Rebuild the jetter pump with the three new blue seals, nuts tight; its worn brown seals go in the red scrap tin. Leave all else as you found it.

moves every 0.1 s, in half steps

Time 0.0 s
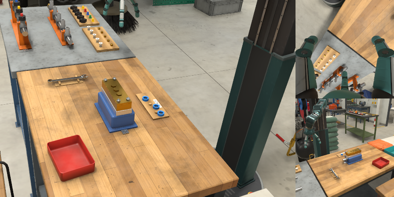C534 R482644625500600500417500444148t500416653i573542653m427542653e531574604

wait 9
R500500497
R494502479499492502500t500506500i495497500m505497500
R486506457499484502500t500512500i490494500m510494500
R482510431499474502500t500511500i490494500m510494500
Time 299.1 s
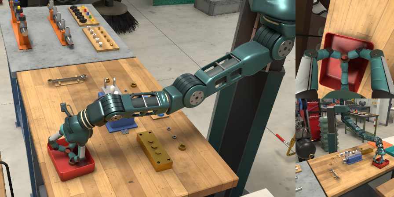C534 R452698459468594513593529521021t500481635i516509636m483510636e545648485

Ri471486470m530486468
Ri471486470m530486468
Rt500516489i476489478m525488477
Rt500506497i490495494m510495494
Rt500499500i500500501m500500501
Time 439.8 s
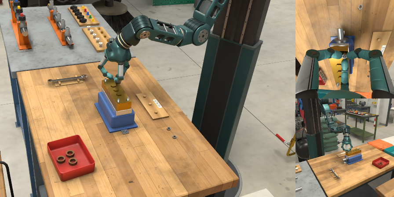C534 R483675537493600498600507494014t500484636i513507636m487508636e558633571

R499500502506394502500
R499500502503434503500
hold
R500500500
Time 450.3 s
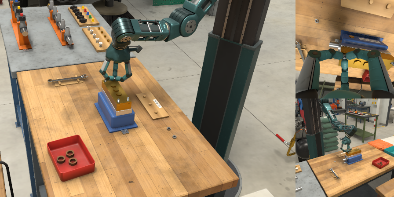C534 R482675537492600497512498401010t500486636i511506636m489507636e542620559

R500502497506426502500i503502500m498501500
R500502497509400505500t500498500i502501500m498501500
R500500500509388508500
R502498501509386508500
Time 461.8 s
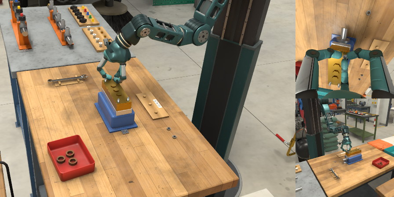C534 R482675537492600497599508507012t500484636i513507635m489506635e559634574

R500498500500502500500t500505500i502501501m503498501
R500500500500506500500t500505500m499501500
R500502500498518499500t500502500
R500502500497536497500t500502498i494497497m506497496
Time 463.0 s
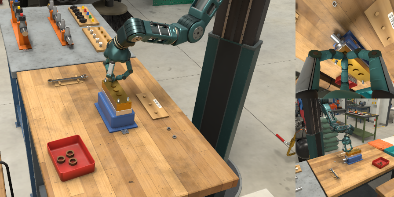C534 R482674537492600497566503425009t500488636i512507636m490506637e551627564

Ri491494494m509494493
Rt500505496i493495495m507495494
R500504500501496498500t500502499i498498498m503498498
R501504498501492498500t500499500i501500500m499500500
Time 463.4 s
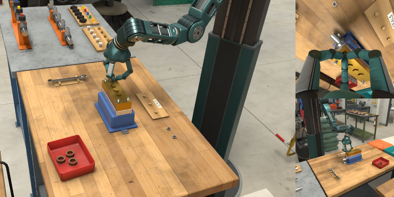C534 R482674537492600497566503425009t500488636i513507636m490506637e551627564

R501502498500474500500t500498500i501501500m499501500
R500502500502460501500t500497500i502501500m498501500
R500502500502470501500i503502500m497501500
R500500500502488501500i502501500
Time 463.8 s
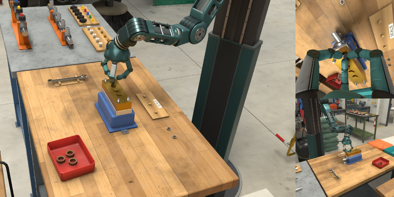C534 R482675537493600497580504440014t500485636i515509636m488507637e553629566

Rt500499500i500500501m497502500
Ri499499500m498501500
R500496500t500497500i501501500m497502500
R500480500t500496501i503502500m496502500
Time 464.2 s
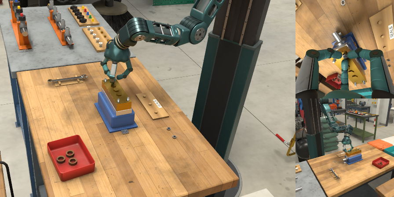C534 R482674537492600497580505441018t500483636i515509637m485509637e553629566

R503466497
R521470484t500498500
R541484469500500497500
R562506453501500496500
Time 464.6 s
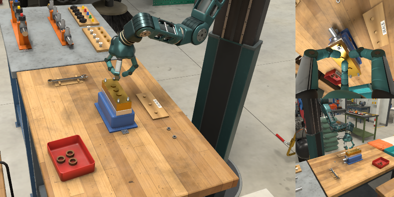C534 R488669533493600497580504440024t500480636i518510637m482510637e555629565

R574522442
R581530437503500497500
R582534438501500496500
R581538440501498496500
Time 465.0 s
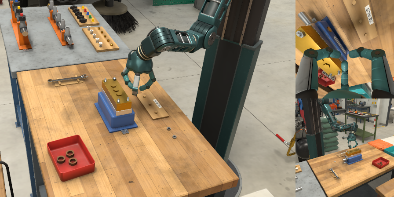C534 R506676519495600498580503441024t500480636i518510637m482510637e562631561

R581538440501498496500
R581540440501500496500
R579542438
R578544440501500496500
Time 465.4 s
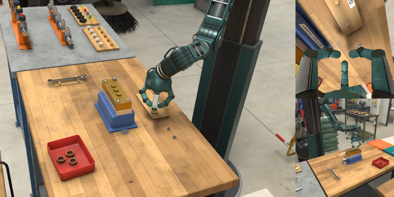C534 R524685506497600499581502441024t500480636i518510637m482510637e569631555

R577548441
R573550443500500497500
R565548450500500497500
R549542463500498497500
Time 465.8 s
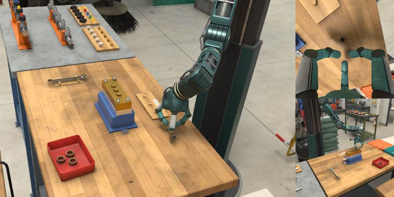C534 R539696494499600500581501441024t500480636i518510637m482510637e573627546

R531536479
R513520490500500497500
hold
hold
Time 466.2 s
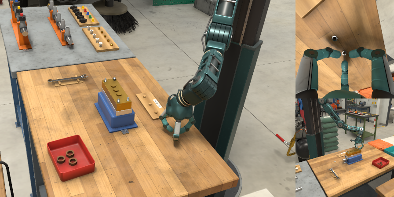C534 R541699492500600500581500441024t500480636i518510637m482510637e574624543

hold
R500510500
R498520499
R497522497
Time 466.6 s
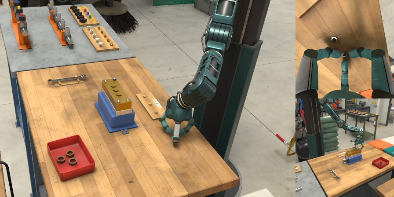C534 R541702492501600500581500441024t500480636i518510637m482510637e574624542

R497520500
R499512502
hold
hold
Rt500503500i497498500m502499500
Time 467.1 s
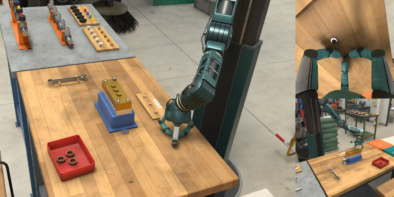C534 R541704492501600500581500441024t500480636i518510637m482510636e573622541

Rt500505500i495497500m504497500
Rt500505500
Rt500504500i495497500m504497500
Rt500504500i495497500m504497500
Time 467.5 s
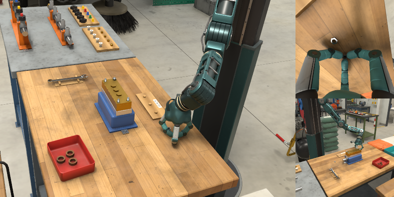C534 R541704492501600500581500441013t500485636i513507637m486508637e573622541

Rt500504500i495497500m504497500
Rt500499500i499499499m501500499
Rt500501498i497498497m503498497
Rt500502497i496497496m504497496
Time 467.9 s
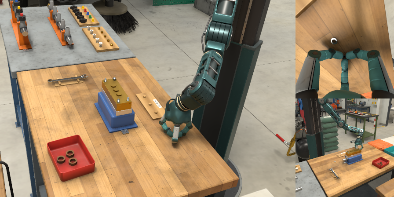C534 R541704492501600500581500441009t500487636i510506636m488507636e573623541

R498496499
R500490500t500503499
R500486500
R502484501
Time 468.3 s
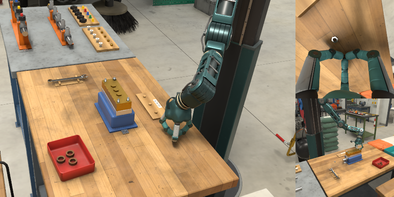C534 R541702492500600500581500441008t500487636i510506636m489506636e573623541

R500484503
R500486500
hold
hold
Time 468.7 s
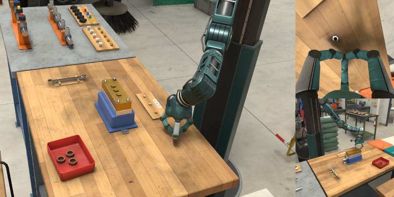C534 R541699492501600500581500441008t500487636i510506636m489506636e574624543

hold
R492480501500494500500t500505497i494496496m506496497
R479460503500488500500t500507495i491494493m509494494
R465446508500478500500
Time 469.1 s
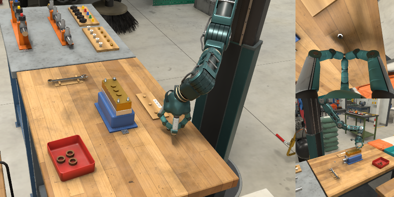C534 R538694493501600500585500447008t500487636i510506636m489506636e573625544

R450436511500466500500i491494493m509494493
R437428510500460500500i491494493m509494493
R431426511500456500500i491494493m509494493
R430428512500454500500i491494493m509494493
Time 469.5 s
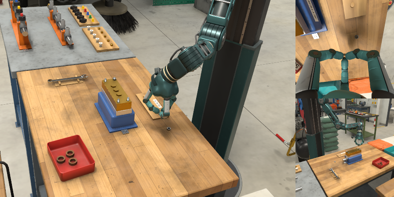C534 R524678495501600500597499475008t500487636i510506636m489506636e570628549

R430432512500452500500
R429432511500452500500
R426432511502450501500
R423434512502450501500
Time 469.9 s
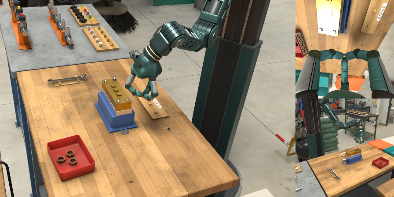C534 R508663497500600501599499512008t500487636i510506636m489506636e562626551

R422438513500450500500
R423442514499450502500
R429450514499452502500
R443472510500462500500
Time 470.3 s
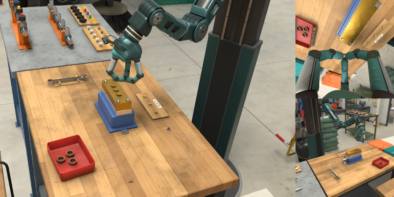C534 R492651500500600500589500546008t500487636i510506636m489506636e551621551

R461492507500474500500
R482500503500486500500
hold
hold
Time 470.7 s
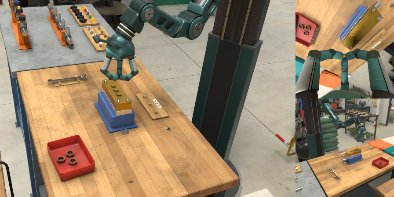C534 R488651501500600500584499554008t500487636i510506636m489506636e547619552

R500500500
R500500500
R500504500
R500516500i491494493m509493493e500518500
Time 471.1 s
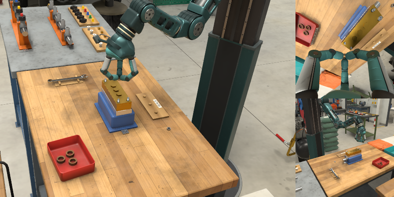C534 R488652501500600500584500554008t500487636i510506636m489506636e547619552

R500534500i491494493m509493493e500536500
R500546500i491494493m509493493e502546501
R500552500i491494493m509493493e503546503
R500550500i491494493m509493493e503544503
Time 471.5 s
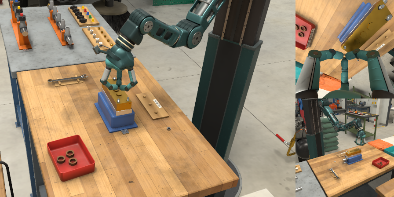C534 R488663501500600500584500554008t500487636i510506636m489506636e547628552

R500542500i491494493m509493493e502542501
R500540500t500507494i491494493m509493493e500542500
R500536500i492494493m509493493e498542499
R500522500i492494493m509493493e497532497
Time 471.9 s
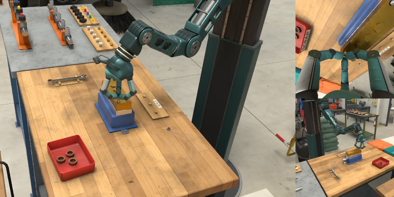C534 R488671501500600500584500554008t500487636i510506636m489506636e547637552

Ri492494493m509493493
Ri492494493m509493493
Ri492494493m509493493
Ri492493493m509493493
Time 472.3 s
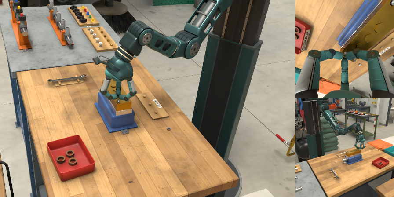C534 R488671501500600500584500554008t500487636i510506636m489506636e547639552

Ri492493494m508493493
R501502498t500510492i488491490m512491489
R503506500t500512491i486490488m514490487
R502508501i486490487m515489487
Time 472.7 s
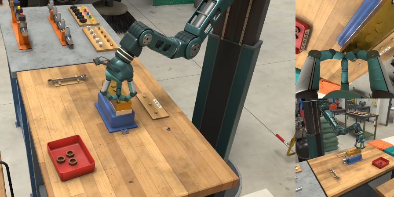C534 R489672501500600500584500554008t500487636i510506636m489506636e547639552

Ri486490487m515489487
R500506500t500512490i486490487m515489487
R501506498i486490487m515489486
R502506501i486490487m515489486
R500508503i486490487m515489486
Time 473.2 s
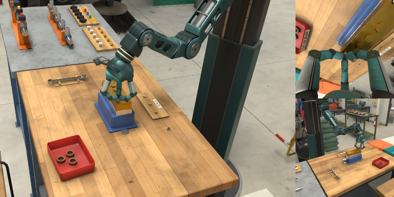C534 R489672501500600500584500554008t500487636i510506636m489506636e548639552

Ri486490488m515489487
R502510501i486490488m515489487
R500514500i486490488m515489487
R502516501i486490488m515489487
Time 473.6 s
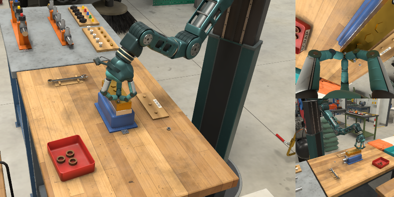C534 R489672501500600500584500554008t500487636i510506636m489506636e548639552

R502518501i486490488m515489487
Ri486490488m515489487
Rt500512491i486490488m515489487
Ri486490488m515489487
Ri486490488m515489487
Ri486490488m515489487
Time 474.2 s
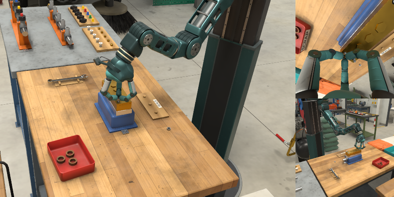C534 R489672501499600500584501554008t500487636i510506636m489506636e548639552

R500514500i486490488m515489487
R500512500i486490488m515489487
R500506500i486490489m515489487
R500502500i486490488m515489486
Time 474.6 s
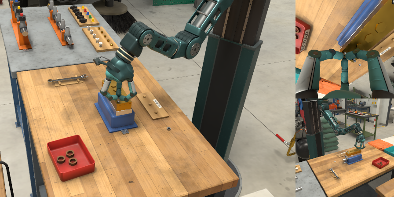C534 R489672501500600500584500554008t500487636i510506636m489506636e547639552

R500500500i486490488m515489487
R500498500i486490488m514489487
Ri486490488m514489487
Rt500512490i486489487m514489486
Ri486489487m514489486
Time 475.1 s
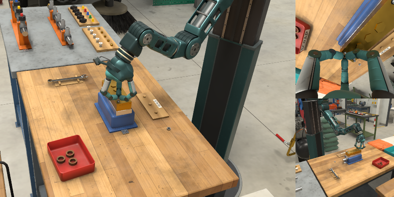C534 R489671501500600500584500554008t500487636i510506636m489506636e547639552

Ri486489487m514489486
Ri486489487m514489486
R500502503i486489487m514489486
Ri486489487m514488486
R498504499i486489487m514488486
Ri486489487m514488486
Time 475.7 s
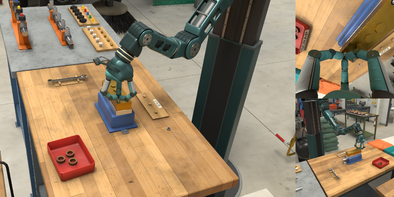C534 R489672501500600500584500554008t500487636i510506636m489506636e547639552

R501504498i486489488m514488487
R503504500i486489488m514488487
R500504503i486489488m514488487
R500506503i486489487m514488486
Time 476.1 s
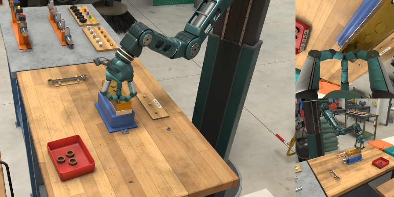C534 R489672501500600500584500554007t500487636i510506636m489506636e548640553

R500506500i486489487m514488486
R501506498i486489487m514488486
R500506500i486489487m514488486
R498506499i486489487m514488486
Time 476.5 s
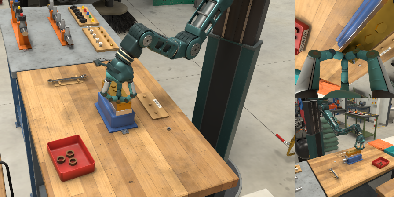C534 R489673501500600500584500554008t500487636i510506636m489506636e548640553

Ri486489488m514488486
Ri486489488m514488486
Ri486489488m514488486
Ri486489488m514488486
R500506497500508500500i486489488m514488486
R500506497500526500500i486489488m514488486
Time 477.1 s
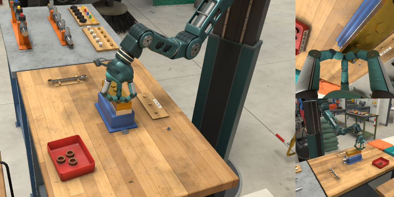C534 R489673501500600500585500552008t500487636i510506636m489506636e548640553

R500506497500552500500i486489488m514488486
R500506497500584500500i487489488m514488486
R500506497501606498500i487489488m514488486
R498506496501612498500i487489488m514488486
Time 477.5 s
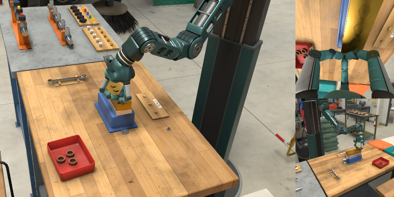C534 R489673501501600500600499498008t500487636i510506636m489506636e548636547

R498506496500614500500i487489488m514488486
R498506496502614501500i487489488m514488486
R497506497502608501500i487489488m514488486
R497506497502594501500i487489488m514488486
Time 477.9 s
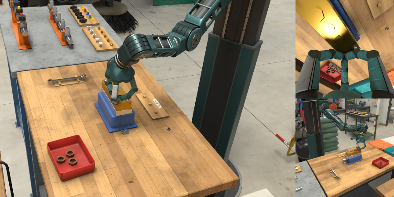C534 R489673501500600499566499425008t500487636i510506636m489506636e543623538

R497506497500582500500i487489488m514488486
R496504499501562498500i487489488m514488486
R497504500501530498500t500512491i487489488m514488486
Ri487489488m514488486
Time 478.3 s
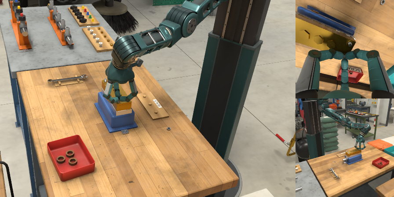C534 R489673501501600500528500404008t500487636i510506636m489506636e537610533

Ri487489488m514488486
Ri487489488m514488486
Rt500507496i493494495m508493494
Rt500499500i499500500m501500500
R497504500500488500500i501500500m499500500
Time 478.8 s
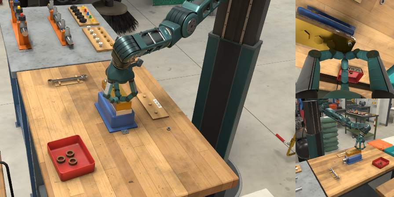C534 R489673501501600500528499404008t500487636i510506636m489506636e537610533

R497504500500470500500t500498500i502501500m498501500
R498504499500444500500t500497500i502501500m497502500
R498502499498414499500t500497500i502501500
R499500502497394497500
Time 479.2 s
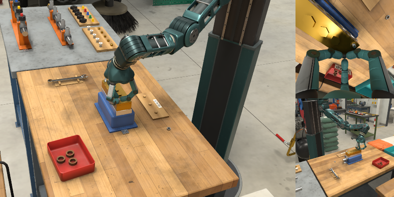C534 R489674500502600499564498423013t500484636i512507636m487508636e542622537

R500500503497388497500t500499500i501501500
R500500503498388499500t500501500
R499500502498390499500t500501500
R499500502500390497500i501501500
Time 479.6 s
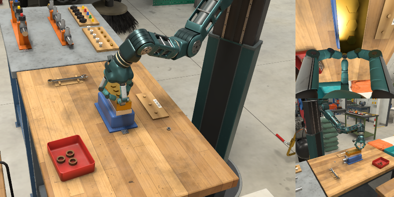C534 R489674501504600500600496497015t500484636i513508636m486508636e547634546

R499502502500388497500
R497500500498414499500
R497500500500458500500t500499501
hold
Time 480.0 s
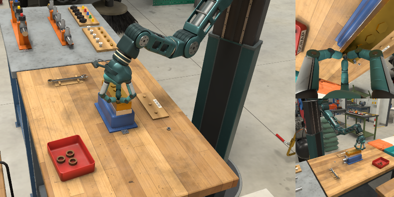C534 R488674501504600503584495554015t500484636i514508636m486508636e546637551

hold
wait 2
R502500501
hold
R502500501
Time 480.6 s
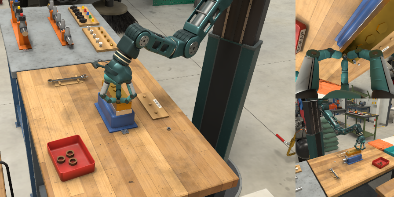C534 R489674501504600503584495554016t500484637i514508636m486508636e546637551

hold
hold
R500500500500502500500t500503500i498499500m502499500
Rt500505500i496498500m504498500
R501500498500502500500t500505500i496498500
